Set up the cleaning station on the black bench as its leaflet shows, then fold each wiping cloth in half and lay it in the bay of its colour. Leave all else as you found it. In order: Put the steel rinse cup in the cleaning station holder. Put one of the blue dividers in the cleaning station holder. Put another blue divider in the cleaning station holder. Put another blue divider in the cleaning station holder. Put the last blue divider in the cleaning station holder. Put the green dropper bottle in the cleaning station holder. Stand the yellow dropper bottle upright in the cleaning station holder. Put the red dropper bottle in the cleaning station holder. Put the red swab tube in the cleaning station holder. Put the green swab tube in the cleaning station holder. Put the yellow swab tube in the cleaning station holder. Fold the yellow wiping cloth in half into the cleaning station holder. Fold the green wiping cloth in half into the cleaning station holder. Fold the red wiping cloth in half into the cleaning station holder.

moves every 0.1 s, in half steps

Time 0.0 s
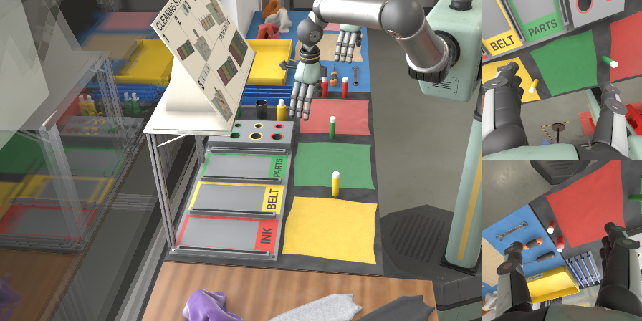C536 R588720721500600500450500413126t500425645i523574647m500574647r477574647e641632771 L540717624500600501551500586126t500576645i523426647m500426647r477426647e591630569

R504498501 L504498501
B501502503
R502498501 B503508511
B506515521
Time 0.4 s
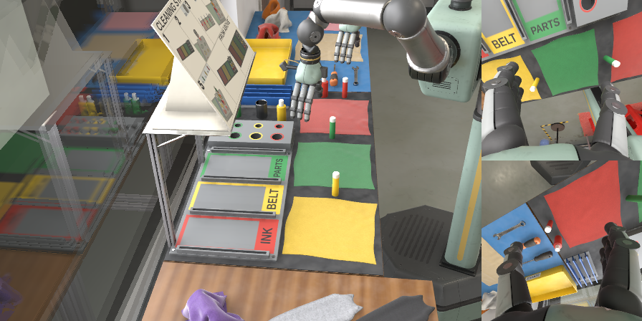C536 R585720718500600500452500412126t500425645i523574647m500574647r477574647e638632769 L540716620499600500549500587126t500576645i523426647m500426647r477426647e591630567

B509523531
L496502493 B511530541
B513537550
B515543557
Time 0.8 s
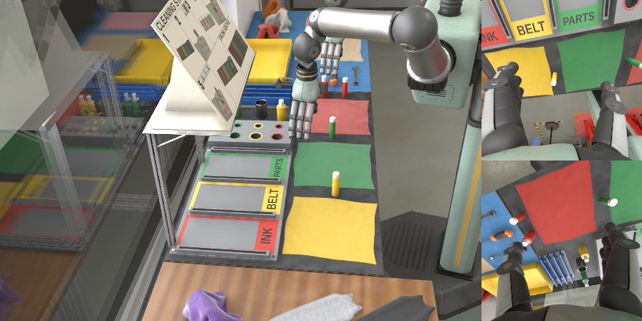C536 R567720695500600500464500407126t500425645i523574647m500574647r477574647e616632755 L535716592500600500537500593126t500576645i523426647m500426647r477426647e594630549

B516547564
B517552571
B518555575
B518556576
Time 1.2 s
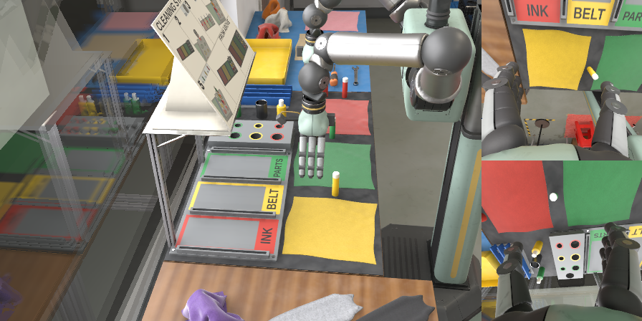C536 R545720654500600500486500401126t500425645i523574647m500574647r477574647e581632725 L537717546499600501515500599126t500576645i523426647m500426647r477426647e603630519

B518558579
B519557578
B518555575
B518554573
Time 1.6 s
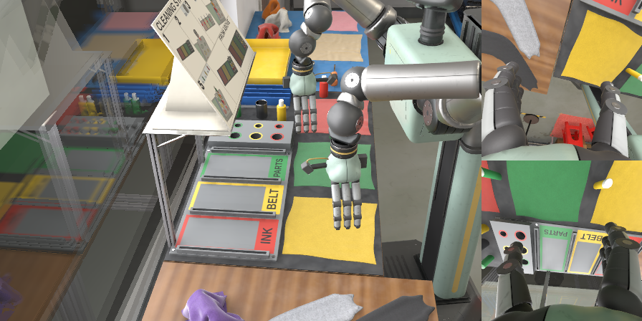C536 R532720606500600501509501400126t500425645i523574647m500574647r477574647e551631683 L550717499499600501492499600126t500576645i523426647m500426647r477426647e621630487

B517552570
B516546564
B514541557
B512535548
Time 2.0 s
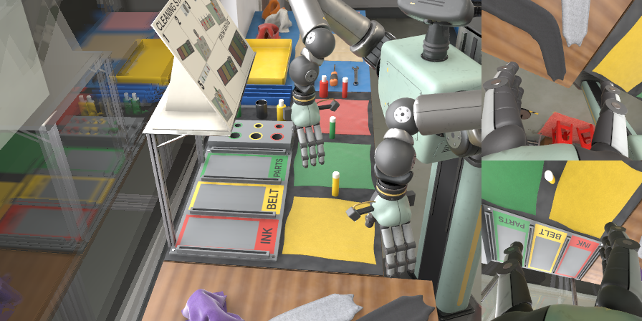C536 R531720565500600501528501404126t500425645i523574647m500574647r477574647e533631643 L568717464499600501473499596126t500576645i523426647m500426647r477426647e641630465

B510528539
B508521529
B506514519
B502506508
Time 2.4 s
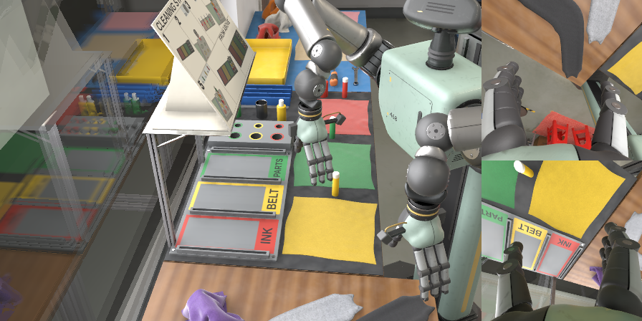C536 R532720549500600501535501406126t500425645i523574647m500574647r477574647e528632623 L577717450499600501466499594126t500576645i523426647m500426647r477426647e651630456

hold
hold
hold
hold
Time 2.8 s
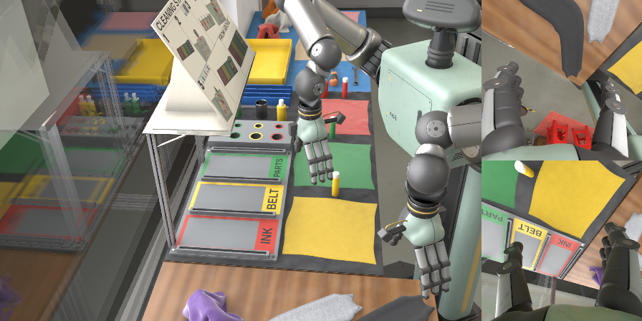C536 R532720550500600500535500406126t500425645i523574647m500574647r477574647e528632623 L577716452499600500466500594126t500576645i523426647m500426647r477426647e652630456

hold
hold
hold
hold
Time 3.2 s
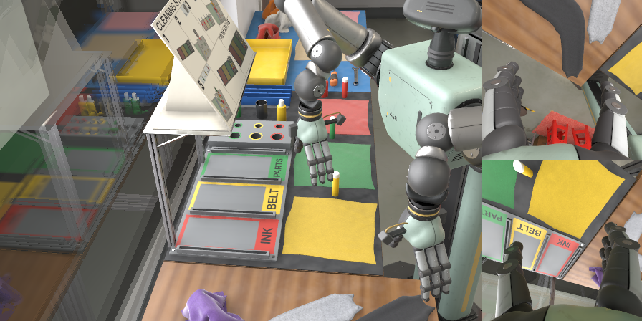C536 R532720549500600500535500406126t500425645i523574647m500574647r477574647e528632622 L577717451499600500466499594126t500576645i523426647m500426647r477426647e652630456

B499503497
B496513484
B492527466
B490538453
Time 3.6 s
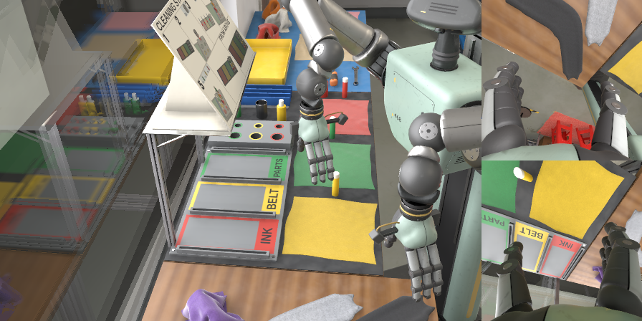C536 R535721551500600500529500404126t500425645i523574647m500574647r477574647e534632623 L573716449499600500472500596126t500576645i523426647m500426647r477426647e649630450

B489542449
B490538455
B493525470
hold
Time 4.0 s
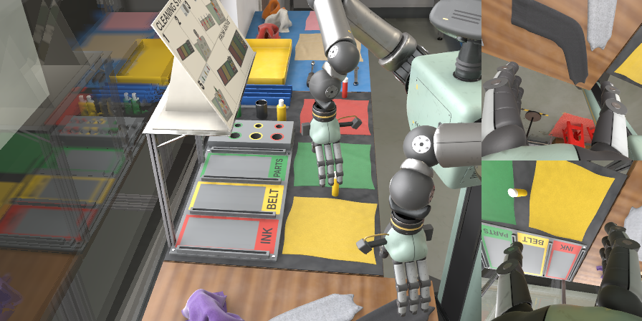C536 R541720547499600501518501402126t500425645i523574647m500574647r477574647e549632621 L567717442499600501484499599126t500576645i523426647m500426647r477426647e641630435

hold
R498500512
hold
hold
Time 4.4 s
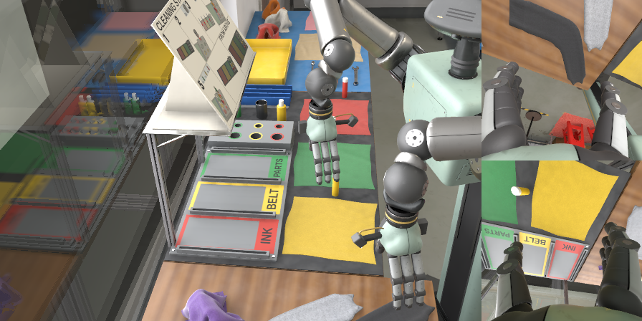C536 R540721550500600500518500402126t500425645i523574647m500574647r477574647e549632622 L566716445499600500483500599126t500576645i523426647m500426647r477426647e640630436

hold
hold
hold
hold
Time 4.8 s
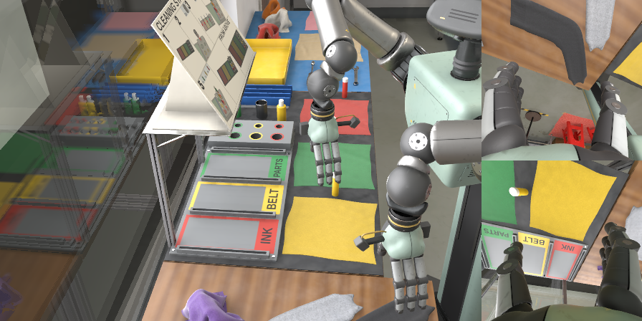C536 R540720549500600500518500402126t500425645i523574647m500574647r477574647e549632621 L567717444499600500483499599126t500576645i523426647m500426647r477426647e641630436

hold
R502496501
R502490501e499492498 L502490501e496492499
R502478501e499478498 L502476501e496478499
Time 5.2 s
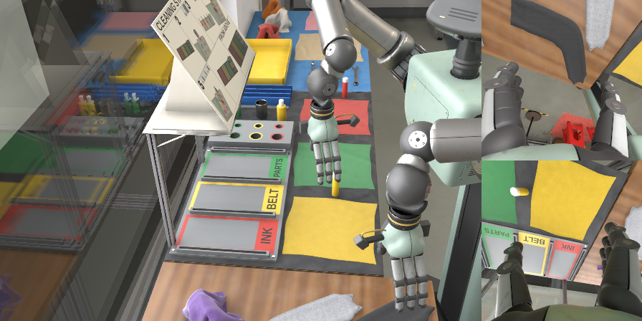C536 R540719549500600500518500402126t500425645i523574647m500574647r477574647e549631621 L567715444499600500483499599126t500576645i523426647m500426647r477426647e641630436

R503464503e499466498 L501462502e496464501
R503454505e501460498 L503452505e497456503
R501448504e502456499 L503446503e499454504
R501450502e502456499 L501448502e497454503
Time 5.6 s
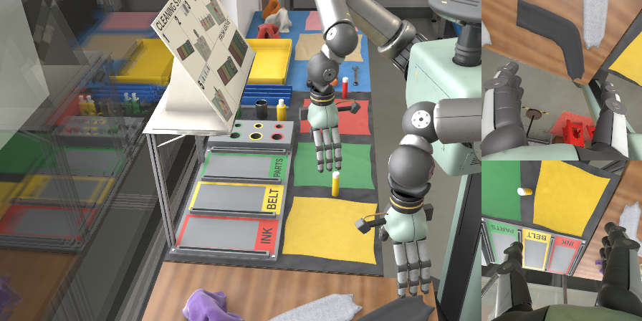C536 R540708549500600500518500402126t500425645i523574647m500574647r477574647e550622622 L567704444499600500483500599126t500576645i523426647m500426647r477426647e641621436

R504456501e499460498 L501458502e496458501
R502460501e499460498 L501460502e496458499
R501460502e499460498 L501458502e496458499
R503460505e499460498 L501458502e496460499
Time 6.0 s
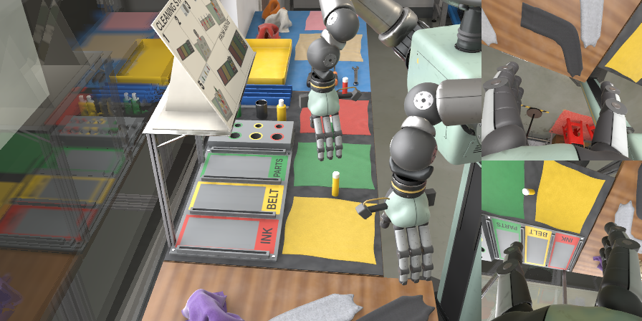C536 R540700549500600500518500402126t500425645i523574647m500574647r477574647e550613622 L567696444499600500483499599126t500576645i523426647m500426647r477426647e641611436

R503458503e499460498 L503458503e496460499
R501456502e499460498 L503456503e496458501
R501458502e499460498 L501458502e496458501
R501460502e499460498 L501458502e496458501
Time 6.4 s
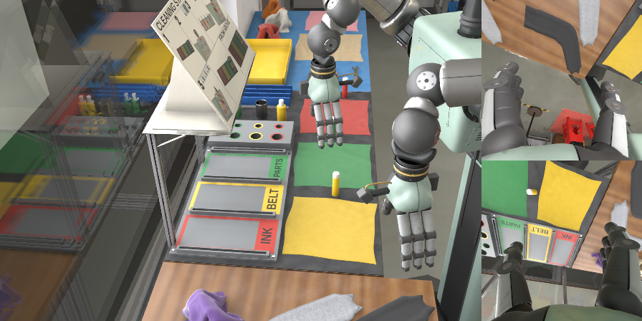C536 R540690549500600500518500402126t500425645i523574647m500574647r477574647e550604622 L567686444499600500483499599126t500576645i523426647m500426647r477426647e641602436

R501462502e497462497 L501460502e496460499
R503470503e495466496 L503470503e494466494
R503484503e495480496 L503486503e494480494
hold
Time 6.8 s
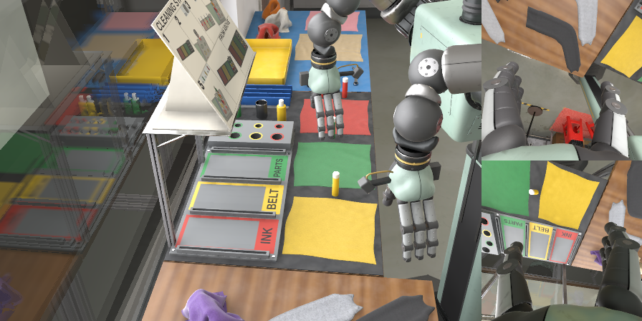C536 R540685549500600500518501402126t500425645i523574647m500574647r477574647e549596621 L567682444499600500483500599126t500576645i523426647m500426647r477426647e641595435

hold
hold
hold
R502500507
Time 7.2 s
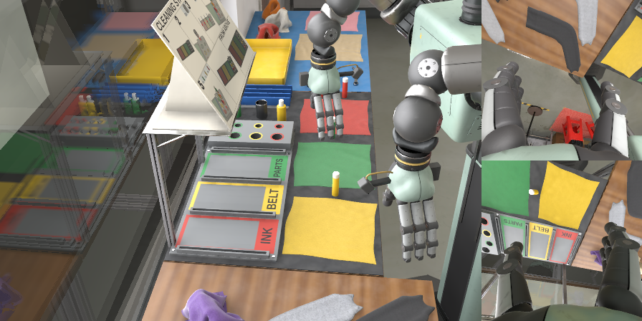C536 R540685549500600500518500402126t500425645i523574647m500574647r477574647e549597621 L567682444499600500483499599126t500576645i523426647m500426647r477426647e641595435

R497508522500502500500t500503500i500496500m500496500r500496500
R493520542t500507500i500493500m500493500r500493500 L501496502
R489532564500504500500t500510500i500491500m500491500r500491500
R487540577500506500500t500510500i500490500m500490500r500490500
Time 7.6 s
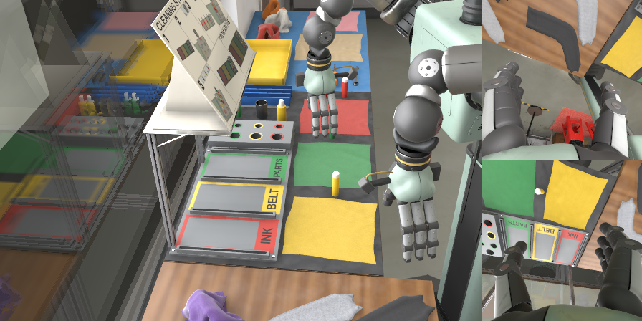C536 R538691559500600501515501401114t500433646i523565647m500565647r477565647e547600629 L567682444499600500483499599126t500576645i523426647m500426647r477426647e641595436

R485542583500506500500t500509500i500490500m500490500r500490500e498526568
R485542583499506502500t500507499i500490499m500490499r500490499e502526570
R487542582499506502500t500506499i500489499m500489499r500489499e502530568
R487544582500506500500t500506500i500489500m500489500r500489500e504532568
